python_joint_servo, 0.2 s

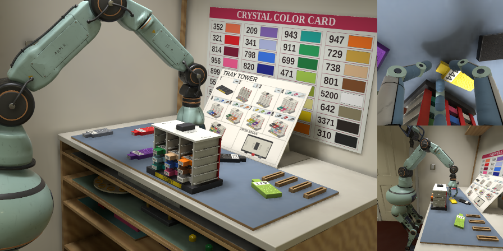R joints 15 31 93 3 47 60, 502 -141 49, 1 -1 -100, 22 -98 1, 37, tips 0 -26 146, 23 14 147, -23 13 146. Torso joints 272. Base. Camera -471 -1240 527, 64 73 -26, 76 -65 5
arm.servo_j([0.266, 0.543, 1.630, 0.045, 0.826, 1.055])
arm.gripper.move(0.037)
arm.move_thumb(0.000, -0.026, 0.146)
arm.move_index(0.023, 0.014, 0.147)
arm.move_middle(-0.023, 0.013, 0.146)
torso.move(0.272)
base.move(0.000, 0.000, 0.000)

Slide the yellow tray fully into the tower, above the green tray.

arm.servo_j([0.267, 0.545, 1.638, 0.046, 0.816, 1.051])
arm.move_thumb(0.000, -0.025, 0.146)
arm.move_middle(-0.023, 0.014, 0.146)
